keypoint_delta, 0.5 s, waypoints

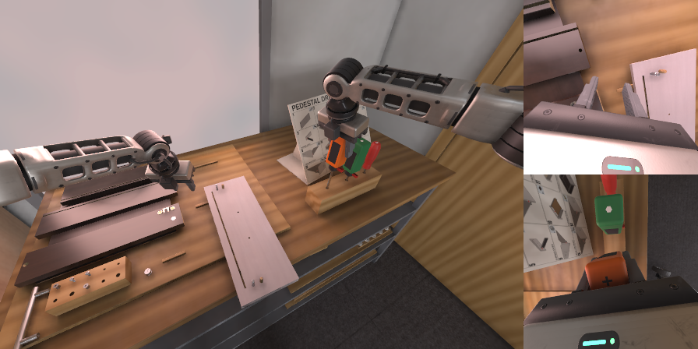R 222 318 471, 29 93 21, 59 0 -81, 42. L -246 447 450, 1 94 34, 100 0 -3, 44. Base. Camera 540, 0 66 75, 100 0 0

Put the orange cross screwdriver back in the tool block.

R499507500508500493497499509 L500500500500500500500500500 B500500500
